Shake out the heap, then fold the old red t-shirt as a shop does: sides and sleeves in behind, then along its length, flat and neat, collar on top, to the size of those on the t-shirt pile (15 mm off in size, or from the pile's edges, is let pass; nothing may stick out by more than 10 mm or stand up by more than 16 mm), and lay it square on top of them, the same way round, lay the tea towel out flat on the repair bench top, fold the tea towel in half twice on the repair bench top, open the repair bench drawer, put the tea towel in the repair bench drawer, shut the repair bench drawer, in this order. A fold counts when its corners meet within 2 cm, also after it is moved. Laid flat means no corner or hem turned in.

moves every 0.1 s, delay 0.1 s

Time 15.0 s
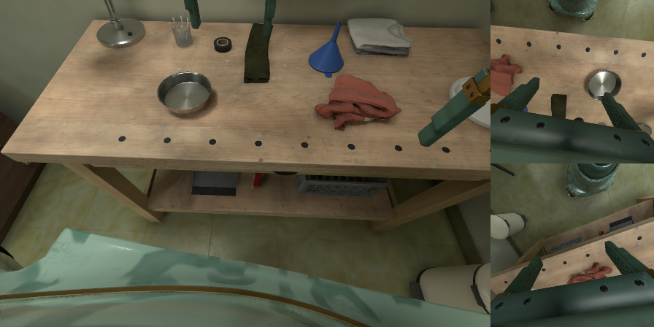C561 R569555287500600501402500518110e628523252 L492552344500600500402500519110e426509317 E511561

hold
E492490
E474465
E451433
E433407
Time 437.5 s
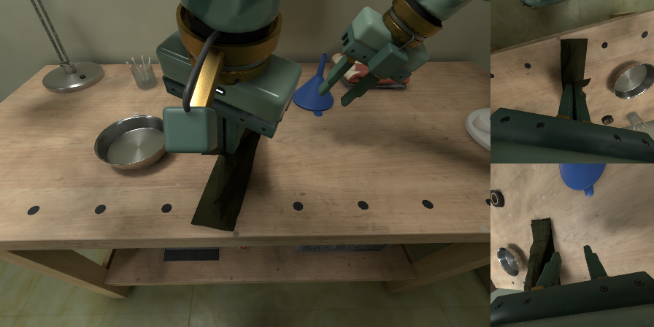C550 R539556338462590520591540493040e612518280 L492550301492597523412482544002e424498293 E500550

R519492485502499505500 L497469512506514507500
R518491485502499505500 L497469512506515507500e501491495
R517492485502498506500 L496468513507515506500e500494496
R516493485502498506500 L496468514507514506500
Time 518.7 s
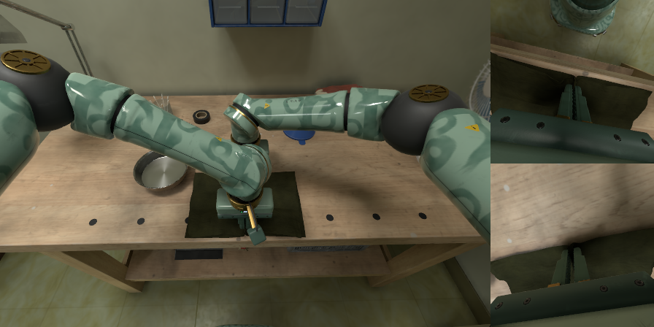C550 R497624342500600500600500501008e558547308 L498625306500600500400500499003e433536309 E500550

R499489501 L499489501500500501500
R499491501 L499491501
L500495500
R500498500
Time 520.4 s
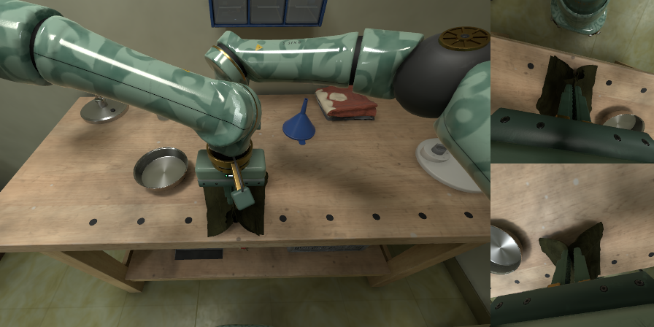C550 R490595343500600500600500501008e553530308 L491597307500600500400500499003e423516304 E500550

R479483499 L480483499
R477489499 L477489499
R475493500 L475494499
R478496500 L477497499
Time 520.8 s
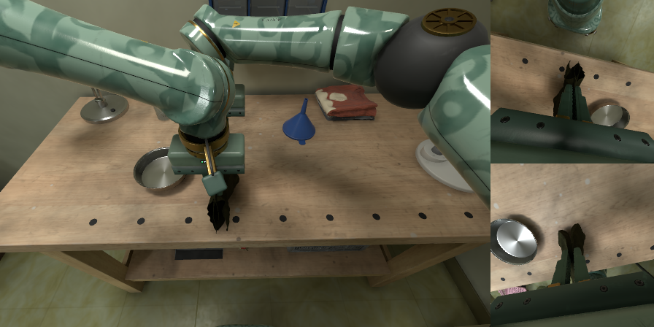C550 R481588343500600499600500501008e544527307 L483589307500600500400500499003e413512300 E500550

R483498500 L483498499
R491499500501500501500 L491499499
hold
hold
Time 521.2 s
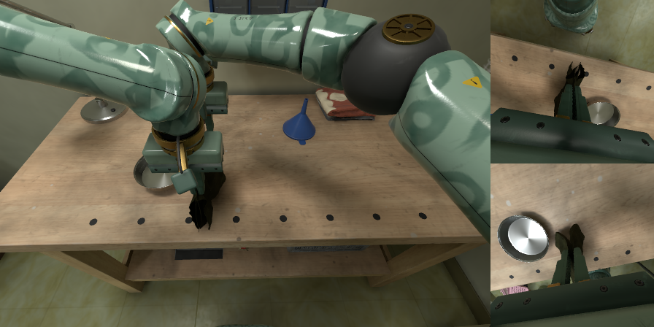C550 R474587343500600500600500501008e536527305 L475588307500600500400500499003e407511297 E500550

L501500500
hold
hold
hold
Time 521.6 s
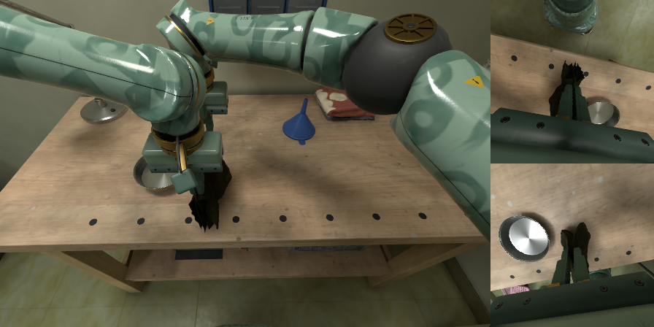C550 R474587343500600500600500501008e536527305 L475588307500600500400500499003e406511297 E500550

hold
hold
hold
hold
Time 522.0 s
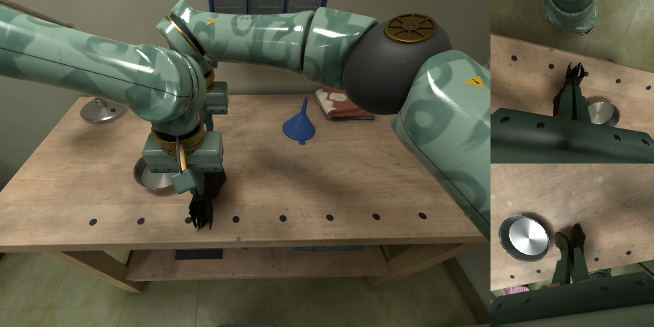C550 R474587343500600500600500501008e536527305 L475588307500600500400500499003e406511297 E500550

hold
hold
hold
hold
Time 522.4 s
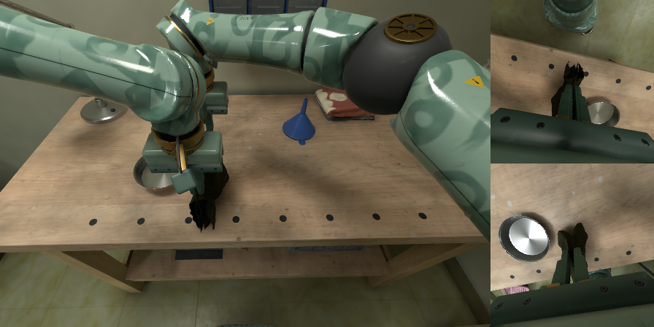C550 R474587343500600500600500501008e536527305 L475588307500600500400500499003e406511297 E500550

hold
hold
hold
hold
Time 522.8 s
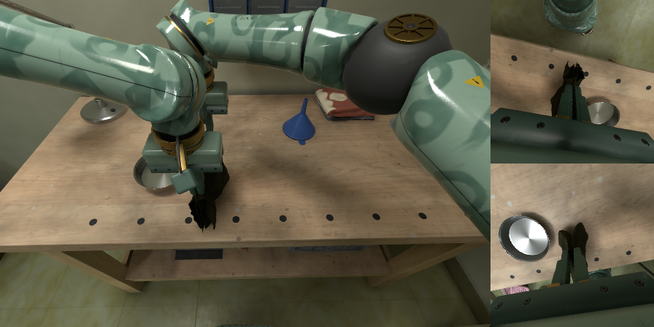C550 R474587343500600500600500501008e536527305 L475588307500600500400500499003e406511297 E500550

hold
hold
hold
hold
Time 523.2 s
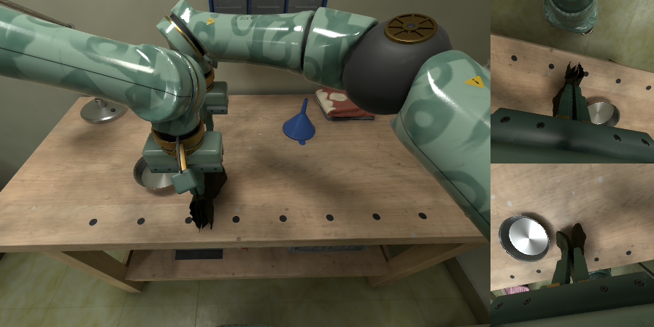C550 R474587343500600500600500501008e536527305 L475588307500600500400500499003e406511297 E500550

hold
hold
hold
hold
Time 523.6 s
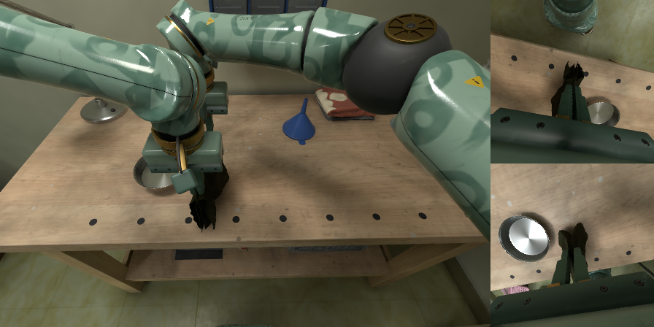C550 R474587343500600500600500501008e536527305 L475588307500600500400500499003e406511297 E500550

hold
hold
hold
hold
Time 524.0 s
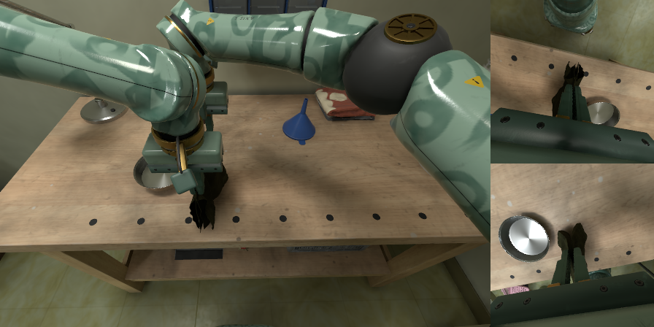C550 R474587343500600500600500501008e536527305 L475588307500600500400500499003e406511297 E500550

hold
R500500500500500503500 L499499499500500503500
R499500500500500506500 L499499499500500507500
R499501499500500510500 L500500500500500511500
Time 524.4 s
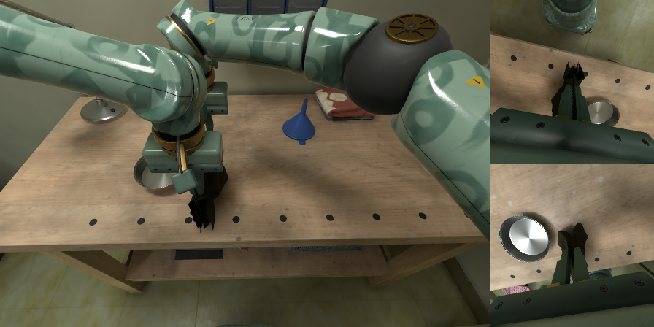C550 R474587343498600500600502501008e537527305 L475588307499600500400499499003e408511298 E500550

R499502499500500514500 L500501500500500514500
R500502499500500515500 L500501499500500515500
R501501499500500515500 L501501499500500515500e535492505
R505502499499500516500 L505502499500500515500
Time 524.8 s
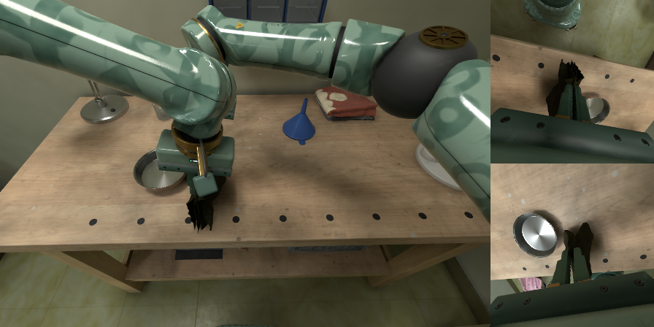C550 R473588343480598500598520501008e548531308 L475589307480598499402480499003e420506300 E500550

R509504499499500515500 L509503500501500514500
R513505500500500511500 L513504500501500511500
R515506499500500507500 L515506499500501507500
R516507499 L516507499
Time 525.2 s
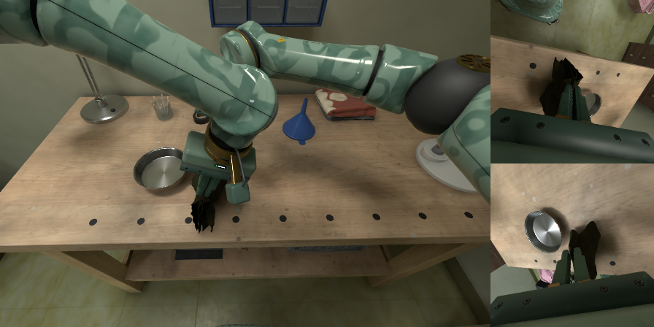C550 R477589343460592500592540501008e562539309 L478590307460592500408460499003e436504301 E500550

R517508500 L517508500
R518509500 L518508500
R519509499 L518509499
R519509499500500499500 L518509499
